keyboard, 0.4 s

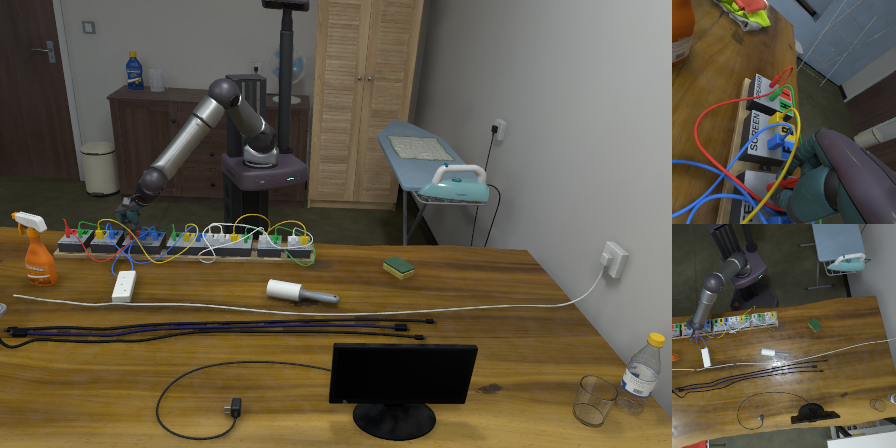R -631 815 1526, 2 100 6, -93 -1 36, 0, tips 15 37 124, 16 57 125, 6 45 63, -10 43 56, -22 41 51. Base. Camera 1647, 3 43 90, 100 -7 0

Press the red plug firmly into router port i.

> a2 f4 w4 thumb 1 4 -4 index 2 -5 -4
